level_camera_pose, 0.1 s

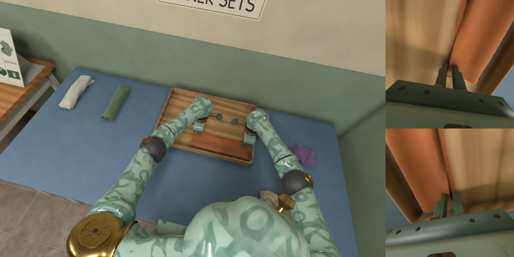R 304 852 455, 0 100 -1, 23 1 97, 14. L 79 848 516, 2 100 1, -23 1 -97, 14. Base. Camera 874, 4 85 53, 100 -5 0
R576713364500600499523501597014 L520712379502600501477501403014 B500500500

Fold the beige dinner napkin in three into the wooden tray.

R576713365501600498523502597020 L520712381501600501476502403020
